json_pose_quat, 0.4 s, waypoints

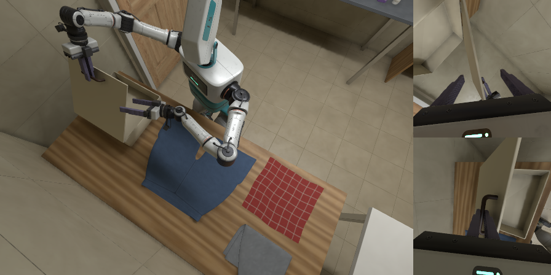R 565 -277 380, 40 14 -91, -85 -31 -42, 12. L 498 -71 317, 64 -77 0, 59 49 64, 107. Base. Camera 478 530 1119, -20 -27 -94, -78 63 -1
{"right": {"position": [0.565, -0.277, 0.380], "rotation": [0.177, -0.798, 0.562, -0.124], "gripper": 0.012}, "left": {"position": [0.498, -0.071, 0.317], "rotation": [0.705, 0.499, 0.500, -0.063], "gripper": 0.107}, "base": [0.000, 0.000, 0.000]}

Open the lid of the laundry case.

{"right": {"position": [0.567, -0.276, 0.379], "rotation": [0.177, -0.801, 0.558, -0.125], "gripper": 0.008}, "left": {"position": [0.518, -0.123, 0.317], "rotation": [0.704, 0.501, 0.500, -0.060], "gripper": 0.048}}
